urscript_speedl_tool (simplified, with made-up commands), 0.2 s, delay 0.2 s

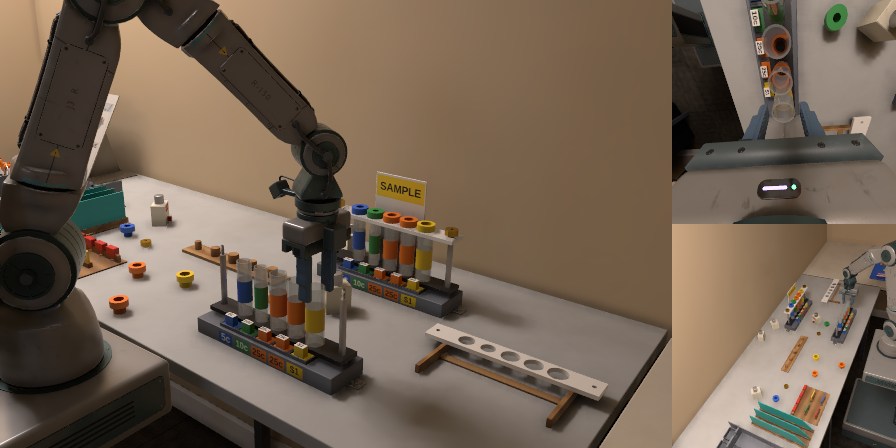R -24 441 939, -1 100 0, 62 1 78, 44. Base. Camera 582, 1 33 94, 100 -2 0

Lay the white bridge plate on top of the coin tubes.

speedl(in_tool([-0.180, 0.144, -0.103, 0.00, 0.00, 0.04]), a=5)
rq_move(127)
set_base([0.000, 0.000, 0.00])
